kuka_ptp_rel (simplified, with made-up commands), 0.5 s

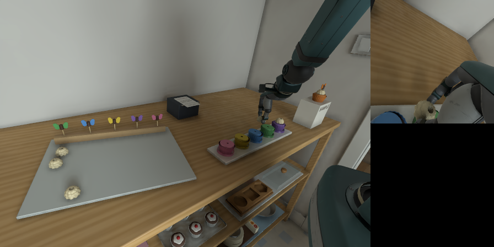R joints 68 26 123 -6 0, 263 -468 914, 0 0 -100, 37 -93 0, 16, tips 15 25 124, 15 67 125, 7 45 65. Torso joints 636. Base. Camera 268 265 1213, 36 -81 -47, -90 -44 7

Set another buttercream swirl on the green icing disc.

PTP_REL {A1 3.67, A2 3.47, A3 -3.73, A4 0.31, A5 0.29}
GRIP(0.3)
